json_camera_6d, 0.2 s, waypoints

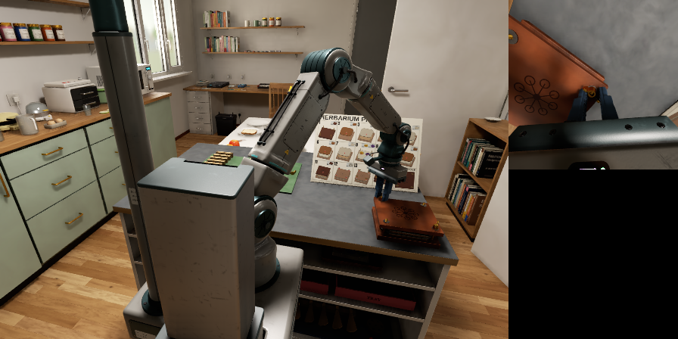R 435 89 967, 0 91 42, -45 -38 81, 19. Base. Camera 560, -1 -91 -42
{"arm": {"position": [0.435, 0.089, 0.967], "rotation": [-0.895, 0.190, -0.403, -0.446, -0.375, 0.813], "gripper": 0.019}, "base": [0.000, 0.000, 0.000]}

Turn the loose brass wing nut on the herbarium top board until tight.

{"arm": {"position": [0.436, 0.090, 0.966], "rotation": [-0.910, 0.177, -0.375, -0.415, -0.382, 0.826], "gripper": 0.018}, "base": [0.000, 0.000, 0.000]}
